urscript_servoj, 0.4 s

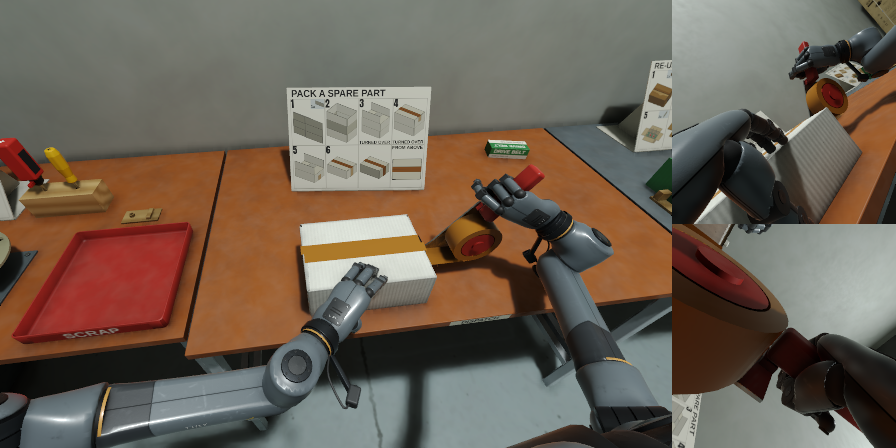R joints -1 34 19 70 -32 76 2, 548 -458 1044, 98 14 16, -20 87 44, 0, tips 30 72 98, 26 72 118, 6 32 74, -12 26 76. L joints 42 35 -91 106 -52 -41 106, 417 -160 902, 44 -49 -75, -51 55 -66, 88, tips 17 6 124, 28 -98 125, 6 -98 124, -17 -100 121. Torso joints 687. Base. Head -14 46. Camera 126 -22 1444, 68 -17 -72, -25 -97 0
servoj([-0.0141, 0.5885, 0.3332, 1.2261, -0.5550, 1.3185, 0.0359]) # right
rq_move(255) # right
set_thumb([0.030, 0.072, 0.098]) # right
set_index([0.026, 0.072, 0.118]) # right
set_middle([0.006, 0.032, 0.074]) # right
set_ring([-0.012, 0.026, 0.076]) # right
servoj([0.7365, 0.6064, -1.5889, 1.8532, -0.9058, -0.7209, 1.8521]) # left
rq_move(22) # left
set_thumb([0.017, 0.006, 0.124]) # left
set_index([0.028, -0.098, 0.125]) # left
set_middle([0.006, -0.098, 0.124]) # left
set_ring([-0.017, -0.100, 0.121]) # left
set_torso([0.687])
set_base([0.000, 0.000, 0.0000])
set_head([-0.2504, 0.7994])

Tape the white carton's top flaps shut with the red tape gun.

servoj([-0.0221, 0.5550, 0.3385, 1.2634, -0.5381, 1.2791, 0.0663]) # right
set_thumb([0.033, 0.091, 0.075]) # right
set_index([0.025, 0.063, 0.115]) # right
set_middle([0.006, 0.032, 0.071]) # right
set_ring([-0.012, 0.023, 0.071]) # right
servoj([0.7467, 0.6042, -1.6041, 1.8429, -0.8474, -0.7066, 1.8273]) # left
rq_move(63) # left
set_index([0.027, -0.088, 0.126]) # left
set_middle([0.006, -0.082, 0.125]) # left
set_ring([-0.017, -0.099, 0.121]) # left
set_base([0.000, 0.000, 0.0007])
